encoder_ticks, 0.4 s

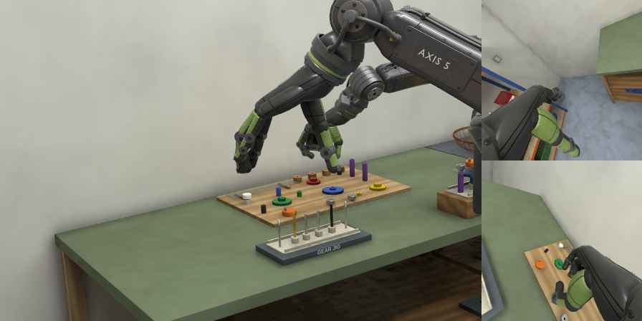R joints 93 75 -99 118 53 -61 62, 486 -333 995, 6 0 -100, 99 -13 6, 14, tips 17 27 106, 18 68 108, 6 43 74, -10 40 66, -22 39 59. L joints 60 112 -28 110 109 -81 9, 312 475 1224, 0 0 -100, -100 0 0, 96, tips 15 12 123, 21 -106 124, 4 -106 125, -13 -107 122, -28 -104 102. Torso joints 449. Base. Camera 6 1472 1517, 34 -90 -26, -94 -34 -6
3111,2899,924,3393,2654,1353,2748,14,17,27,106,18,68,108,6,43,74,-10,40,66,-22,39,59,2734,3327,1734,3302,3284,1130,2151,96,15,12,123,21,-106,124,4,-106,125,-13,-107,122,-28,-104,102,449,0,0,2048

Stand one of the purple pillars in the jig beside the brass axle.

3094,3011,949,3275,2769,1455,2516,14,17,26,106,17,68,108,6,44,74,-10,40,66,-21,39,59,2733,3328,1734,3302,3283,1130,2151,96,15,12,123,21,-106,124,4,-106,125,-13,-107,122,-28,-104,102,449,0,0,2048
